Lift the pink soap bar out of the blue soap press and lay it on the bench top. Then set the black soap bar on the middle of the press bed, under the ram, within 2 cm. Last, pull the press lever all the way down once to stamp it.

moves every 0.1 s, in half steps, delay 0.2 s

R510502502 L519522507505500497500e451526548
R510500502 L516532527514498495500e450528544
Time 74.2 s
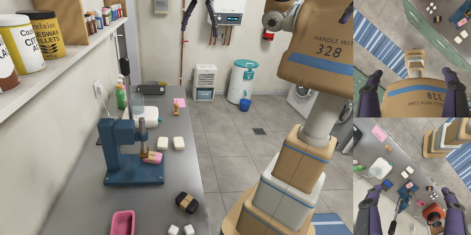C534 R520537447498600498572499431126t500426646i500574647e589460441 L615515368497599489427505568126t500575646i500426647e682458372

R512510501502498499500 L522530509505496497500e453532540
R512520503e430534524 L524538502503496497500e452540538
R512528501e428544524 L524548502e447552541
R510536500e428552526 L520556501e443562540
R508544502e427558524 L518564500e442566537
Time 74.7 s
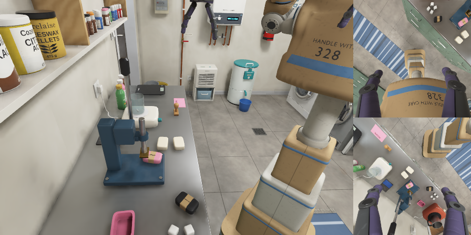C534 R521540447499600498572499431126t500426646i500574647e589464441 L615520370498600493426503568126t500575646i500426647e685460371

R508552502e425562519 L519570498e441566531
R508554502e427562520 L519570498501500496500e439568531
R510544502e430558524 L518560500e438566535
R510540502e432556527 L520556501e440566537
R510542502e432556527 L520558501e438566535
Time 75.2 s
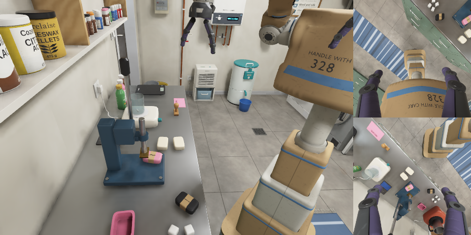C534 R520553447499600498572499431126t500426646i500574647e588476440 L614533370498600493427503568126t500575646i500426647e687471371

R510540502e432554527 L520556501e438566535
R510536502e432554527 L520554501501498496500e438566535
R510540502e432558525 L518556500e437568532
R510542500e432556525 L518556500e437568532
R508544500e432556525 L518556500e437566530
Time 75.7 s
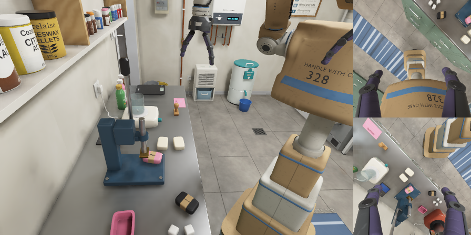C534 R520564447499600498572500431126t500426646i500574647e588487439 L614544370497600493427503568126t500575646i500426647e688481371

R508540502e432554525 L518554500503498497500e439564531
R510540502e434556525 L516552500e439566531
R510542502e434558525 L517554498e437568532
R508544502e434556525 L516554500e437566530
R508542502e434554525 L515552499e437564530
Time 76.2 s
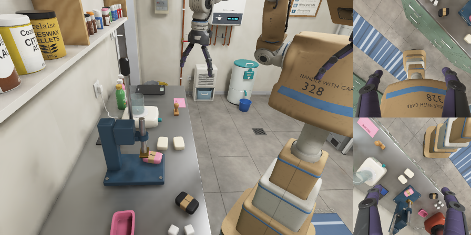C534 R520575447499600498573500431126t500426646i500574647e588499439 L614555370498600494427502568126t500575646i500426647e688492372

R510540502e437554524 L513552499e438564528
R510542502e437556524 L515552499e438564526
R508542502e437556524 L515548499e438564526
R508540502e437556524 L512546501e438566526
R508538502e437554524 L512546501500500500500e439564524
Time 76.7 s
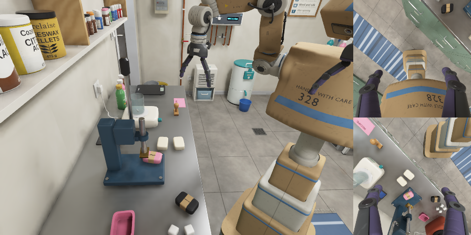C534 R520586447499600499572500431126t500426646i500574647e587510439 L614566370498600494427503568126t500575646i500426647e689503372

R510542502e437556522 L513550499e440564520
R510542502e437556522 L511548498502498499500e439564522
R508542502e439556522 L511546498e439564524
R508538502e439554524 L510542500e439564524
R508530502e442552529 L510536500e439564524
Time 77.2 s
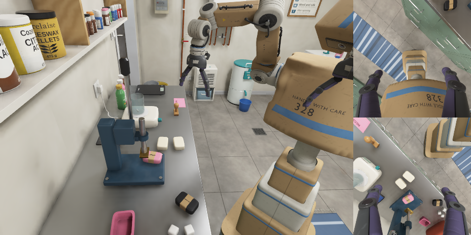C534 R520597447499600499573500431126t500426646i500574647e586521438 L614577370498600494427503568126t500575646i500426647e689514373

R508520502e442540529 L510526500502498500500e439554522
R510512502e441528525 L510516500e438538520
hold
hold
hold
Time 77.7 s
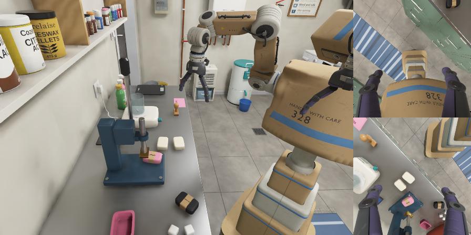C534 R520601447499600499573500431126t500426646i500574647e587527438 L615582370498600494426502568126t500575646i500426647e690520373

hold
R505508497501490502500t500512500i500488500
R503514495501482506500
R503510495501486504500t500510499i500490499e447514516
Rt500507499i500490499e449504533
R506504499500496502500t500506500i500490500e450504535
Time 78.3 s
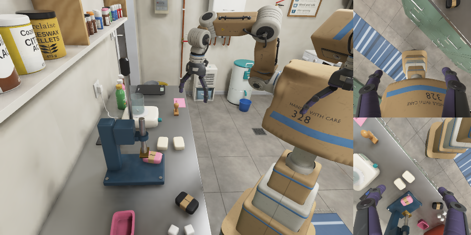C534 R520603446497600498578502437109t500437646i500562647e587528436 L615582370498600494426502568126t500575646i500426647e690520373

R503512495501484506500t500506500i500495500e449514515
R498518489502472509500t500506500i500496500
R497520485504466511500t500504501i500485500
R495522485503462513500t500501500i500498500
R495522485503464513500t500501500i500496500
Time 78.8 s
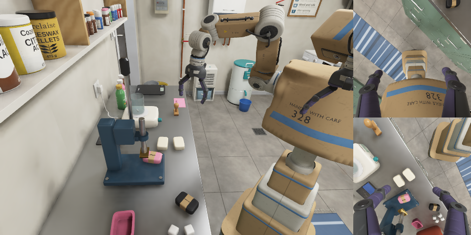C534 R518606444492600498586506450088t500447646i500552647e589529434 L615582370498600494426502568126t500575646i500426647e690520373

R497522485503464513500i500506500e448522494
R497520485505464512500e449520498
R497522485505464512500 L508506500
R495522485505466514500
R495520485505466514500
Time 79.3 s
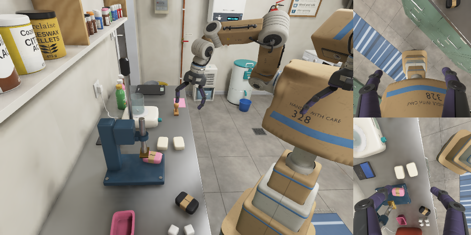C534 R515612439482598497597517482086t500448646i500550647e590532427 L615582370498600494426502568126t500575646i500426647e690520373

R495522485505464514500e447524498
R495522486507464514500e451512509
R495520485507466514500e451506515
R497518485507466514500e450510513
R498520483507466514500e448510512
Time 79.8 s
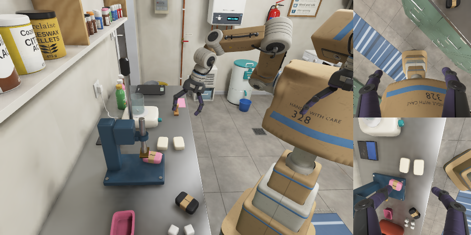C534 R511618435471596494594529516086t500448646i500551647e592534424 L615582370498600494426503568126t500575646i500426647e690520373

R496522483509466513500e444512509
R496520483509466514500e442512511
R495522485509466514500e441516506
R495520485509466514500e439520504
R496522483511468515500e440524500
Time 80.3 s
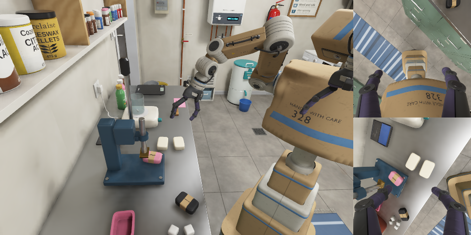C534 R508623430462592490580538547086t500448646i500551647e592534424 L615582370498600494426502568126t500575646i500426647e689520373

R496520483511468515500e440522500
R496520483511468515500e438524500
R496522483511468515500e436524501
R496522483510468517500e436526501
R496520483510468517500e436528503
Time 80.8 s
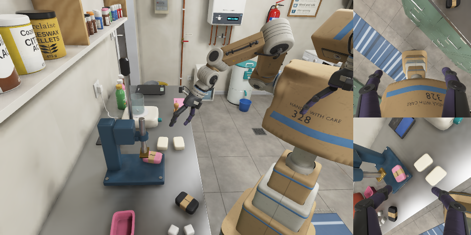C534 R505629426454588486556541572086t500448646i500551647e590537422 L615582370498600494426502568126t500575646i500426647e689520373

R496520483512468517500e436530501
R496520483512468517500
R494522482512468517500
R494524482514470518500e434536499
R496522483514470518500
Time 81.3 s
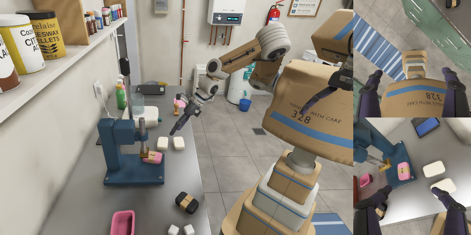C534 R502635421445581480524538589086t500448646i500551647e586541419 L615582370498600494426502568126t500575646i500426647e690520373

R496520483514470518500e438536502
R496522483514472518500e436540501
R494522480514472520500
R494522482514470520500
R496522483514470520500
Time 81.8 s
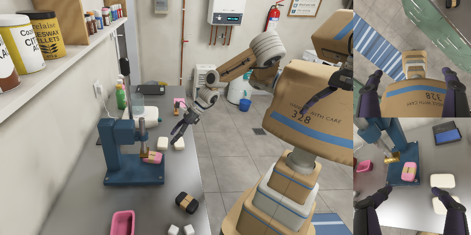C534 R498641417439575475493526596086t500448646i500551647e582546416 L615582370498600494426502568126t500575646i500426647e690520373

R496522483514474520500
R496522483516474520500
R496520483514476518500
R497518485511480515500
R498514489509484513500
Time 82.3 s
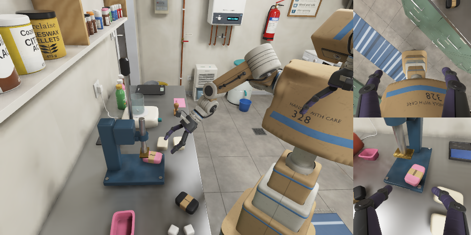C534 R495647412433567468464508593086t500448646i500551647e579555411 L615582370497600494426502568126t500575646i500426647e690520373

R501506494504492507500
hold
R507500498
hold
L508506500
hold
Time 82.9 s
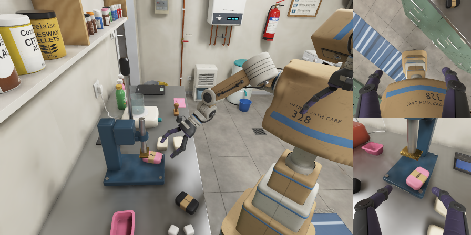C534 R494649411431564466455500589086t500448646i500551647e578559410 L614582370498600494426502568126t500575646i500426647e690520373

R509500498
R511500496
hold
hold
hold
Rt500494500i500506500
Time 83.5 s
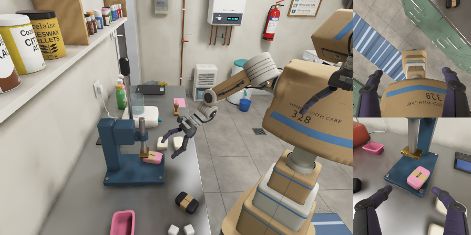C534 R494649410431564466455500589086t500448646i500551647e579559410 L614582370498600494426502568126t500575646i500426647e689520373

hold
hold
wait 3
R502502499500496500500t500498500i500503500
R494504499500488500500
R482508500500480500500e410534542
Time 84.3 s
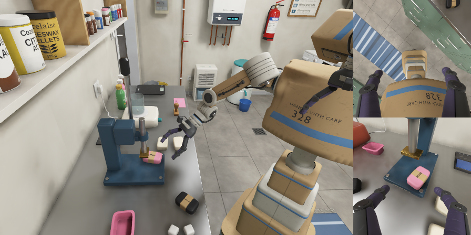C534 R494649410431564465455500589098t500442646i500557647e578559410 L614582370498600494426502568126t500575646i500426647e689520373

R472510504500470500500e398550550
R468510505498464500500e391558560
R470510505498464500500
R470510507500462500500
R472512506500462498500
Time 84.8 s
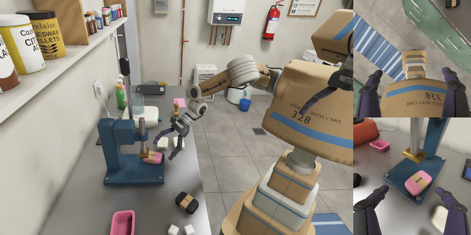C534 R487651410441564450435500576102t500440646i500559647e560565420 L614582370497600494426502568126t500575646i500426647e690520373

R476518505499462498500
R489530504499466498500
R501540504501472496500t500503500i500498500
R509542504501478496500t500513500i500484501
R515532508499486496500t500503500i500497500
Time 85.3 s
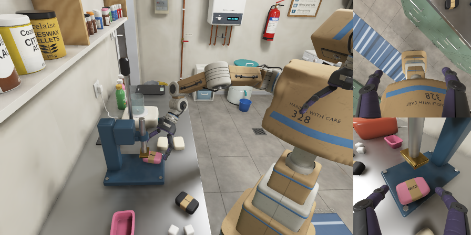C534 R478656410461565434414500551102t500441646i500559647e545576434 L614581370497600494426502568126t500575646i500426647e690520373

R518522512t500512500i500482500
Rt500495500i500506499
Ri500507499
Rt500492499
R522514518
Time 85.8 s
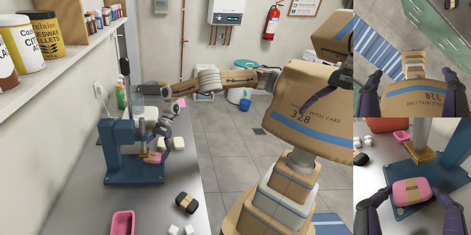C534 R477660408469564430409500540085t500448647i500550647e543580438 L614581370497600494426502568126t500575646i500426647e690520373

Rt500506500i500497500
Rt500517500i500488500
Rt500513500i500488500
Ri500488500
Rt500495500i500494500
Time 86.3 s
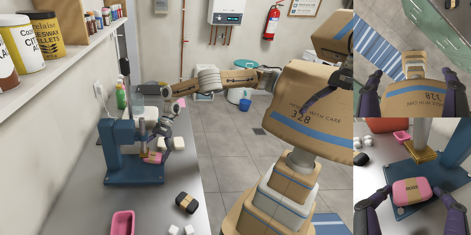C534 R478660408469564430409500541078t500454646i500549647e543581438 L614581370497600494426502568126t500575646i500426647e690520373

Rt500510499i500474497
Rt500526496i500458490
Rt500535493i500454486
R521512517t500537492i500451483
R522500518t500540490i500450482
